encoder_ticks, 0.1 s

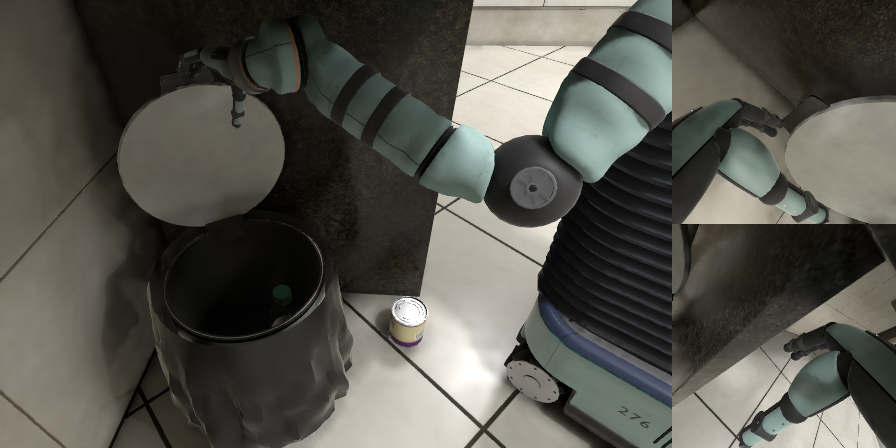R joints 153 31 -107 118 -127 82 -81, 497 57 749, 0 0 -100, 100 0 0, 81, tips 13 -10 103, 18 89 104, 3 90 105. L joints 36 34 24 93 43 -49 11, 691 472 624, 52 8 -85, -84 -12 -53, 81, tips 12 11 103, 18 -89 104, 3 -89 106. Torso joints 25. Camera 156 772 884, 52 -54 -66, -73 -68 -2
3790,2403,833,3390,603,2983,1121,81,13,-10,103,18,89,104,3,90,105,2457,2436,2324,3110,2536,1486,2169,81,12,11,103,18,-89,104,3,-89,106,25

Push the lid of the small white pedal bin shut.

3790,2404,833,3390,604,2983,1121,81,13,-10,103,18,89,104,3,90,105,2543,2440,2290,3031,2514,1506,2160,81,12,10,103,18,-89,105,3,-89,105,25
